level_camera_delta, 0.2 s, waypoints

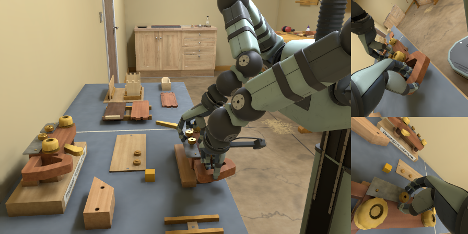R 49 392 809, 0 100 -1, -93 0 35, 35, tips 13 15 104, 21 63 105, 5 62 105, -8 34 52. L 100 420 671, 0 100 0, 15 0 -99, 18, tips 12 -24 104, 20 -56 105, 4 -53 105, -8 -36 47. Base. Camera 1357, 0 37 93, 100 0 0

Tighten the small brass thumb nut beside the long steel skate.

R500500500500500500499t500501500i499500500m500501501r500500502 L500500500500500500485t501477492i499510497m500510496r500500500 B500500500
